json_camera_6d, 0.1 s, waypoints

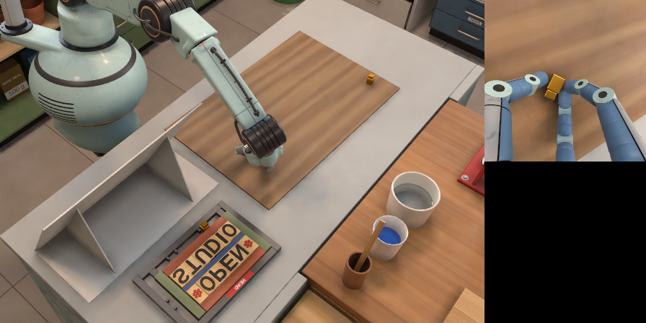R 51 -18 1397, 2 14 99, 100 7 -3, 18, tips 0 -34 147, 7 4 147, -8 4 147. Base. Camera 1116, 1 -62 -79
{"arm": {"position": [0.051, -0.018, 1.397], "rotation": [0.070, -0.988, 0.137, 0.997, 0.066, -0.030], "gripper": 0.018, "thumb": [0.000, -0.034, 0.147], "index": [0.007, 0.004, 0.147], "middle": [-0.008, 0.004, 0.147]}, "base": [0.000, 0.000, 0.000]}

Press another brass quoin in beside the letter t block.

{"arm": {"position": [0.052, -0.018, 1.397], "rotation": [0.070, -0.988, 0.137, 0.997, 0.066, -0.031], "gripper": 0.013, "thumb": [0.000, -0.024, 0.147], "index": [0.007, 0.004, 0.147], "middle": [-0.007, 0.004, 0.146]}, "base": [0.000, 0.000, 0.000]}
